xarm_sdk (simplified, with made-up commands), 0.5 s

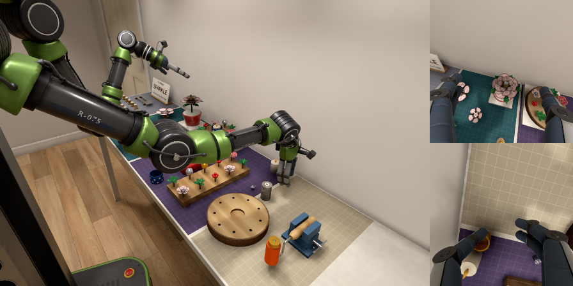R 776 -116 48, 6 -7 -100, -80 -60 -1, 47, tips 0 -32 145, 12 31 147, -12 31 147. L 519 452 302, 68 35 -64, 46 -89 0, 126, tips 0 75 145, 12 -74 147, -12 -74 147. Base. Camera 301 -690 597, 29 81 -50, 94 -34 -1
right.set_servo_cartesian([776.1, -115.5, 48.4, -179.6, -5.2, -53.4])
right.set_gripper_position(316)
right.move_thumb(0.0, -32.5, 145.3)
right.move_index(11.5, 31.5, 146.9)
right.move_middle(-11.5, 31.5, 146.9)
left.set_servo_cartesian([518.9, 452.3, 301.6, 179.8, -50.0, 27.7])
left.set_gripper_position(850)
left.move_thumb(0.0, 75.2, 145.4)
left.move_index(11.5, -74.1, 146.5)
left.move_middle(-11.5, -74.1, 146.5)
base.move(0.0, 0.0, 0.0)

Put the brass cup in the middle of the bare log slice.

right.set_servo_cartesian([789.3, -60.7, 49.5, -180.3, -11.6, -41.5])
right.move_thumb(0.0, -32.6, 145.7)
right.move_index(11.5, 31.8, 147.0)
right.move_middle(-11.5, 31.8, 147.0)
left.set_servo_cartesian([518.7, 452.7, 301.6, 179.8, -50.0, 27.7])
base.move(0.0, 0.1, 0.0)
